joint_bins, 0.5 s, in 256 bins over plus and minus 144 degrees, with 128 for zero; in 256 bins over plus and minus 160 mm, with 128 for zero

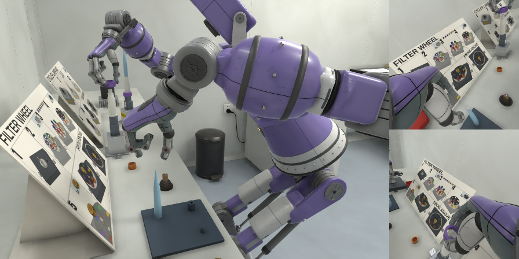R joints 116 33 -47 96 -90 88 -155, 528 -39 251, -22 24 -95, 74 67 0, 29, tips 15 23 125, 23 68 125, 6 68 125, -10 42 56. L joints 111 110 -60 126 111 -63 6, 377 354 178, -5 -19 -98, -97 26 0, 23, tips 15 -21 124, 15 -73 125, 6 -43 74, -10 -40 66. Torso joints 295. Base. Camera 335 872 423, -8 -93 -36, -100 9 0

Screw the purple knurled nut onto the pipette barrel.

126 129 128 129 127 126 127 39 128 128 128 128 128 128 128 128 128 128 128 128 128 128 128 128 128 128 128 60 128 128 128 128 128 128 128 128 128 128 128 128 128 128 128 128
